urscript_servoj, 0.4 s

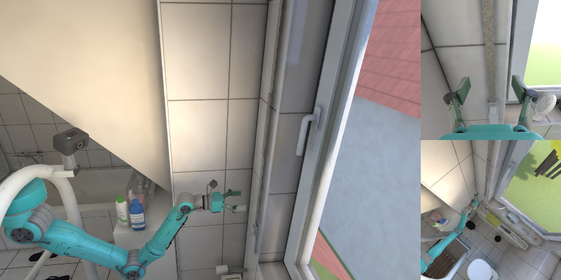R joints -3 43 106 -4 -59 2, 1106 30 1276, 100 0 0, 0 -100 0, 82. Camera 894 -727 1911, 10 90 -42, 99 -10 1
servoj([-0.0545, 0.7472, 1.8509, -0.0684, -1.0239, 0.0393])
rq_move(38)

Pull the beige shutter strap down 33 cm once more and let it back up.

servoj([-0.0605, 0.6990, 2.0131, -0.0712, -1.1396, 0.0330])
rq_move(0)
